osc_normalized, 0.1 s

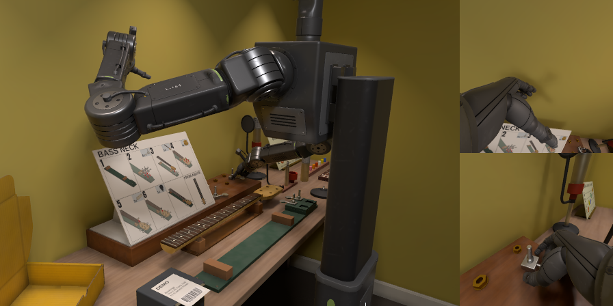R 569 -433 17, 59 25 -77, 39 -92 0, 25, tips 13 13 104, 12 65 105, 5 37 62, -8 34 55, -18 32 50. L 553 144 469, 13 -88 -46, -94 -25 23, 81, tips 13 10 103, 18 -89 104, 3 -89 105, -11 -90 102, -24 -88 86. Base. Camera -350 892 525, 56 -79 -24, -81 -59 3

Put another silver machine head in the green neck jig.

[0.000, 0.000, 0.000, 0.000, 0.000, 0.000, 0.38, 0.000, 0.000, 0.000, 0.000, 0.000, 0.000, 0.000, 0.000, 0.000, 0.000, 0.000, 0.000, 0.000, 0.000, 0.000, 0.000, 0.000, 0.000, 0.000, 0.000, 0.000, -1.00, 0.000, 0.000, 0.000, 0.000, 0.000, 0.000, 0.000, 0.000, 0.000, 0.000, 0.000, 0.000, 0.000, 0.000, 0.000, 0.000, 0.000, 0.000]
